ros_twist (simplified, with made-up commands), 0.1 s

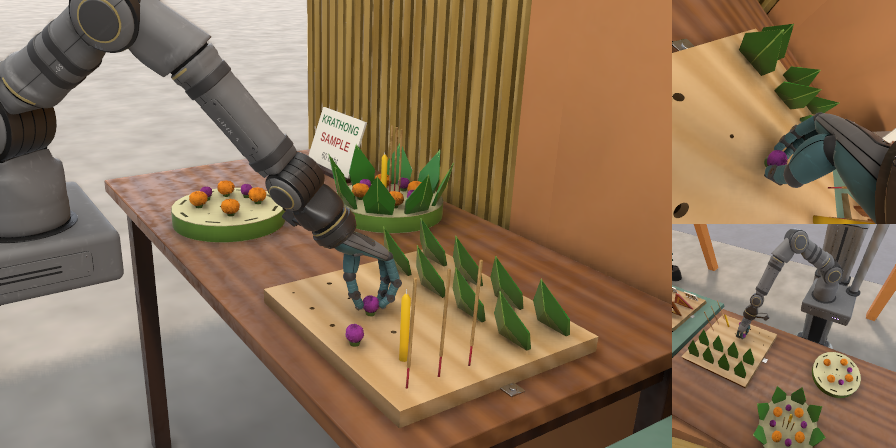R 473 -317 22, -4 -17 -99, 97 -23 0, 20, tips 13 23 105, 18 55 106, 3 55 106. Base. Camera -55 -1094 507, 48 80 -36, 86 -51 0

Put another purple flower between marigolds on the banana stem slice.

twist: {linear: {x: 0.000, y: 0.000, z: 0.000}, angular: {x: 0.00, y: 0.00, z: 0.00}}
gripper: {position: 0.005}
thumb: {thumb_x: 0.000, thumb_y: 0.039, thumb_z: -0.018}
index: {index_x: 0.000, index_y: -0.028, index_z: -0.008}
middle: {middle_x: 0.010, middle_y: -0.009, middle_z: -0.008}
cmd_vel: {linear: {x: 0.000, y: 0.000}, angular: {z: 0.00}}
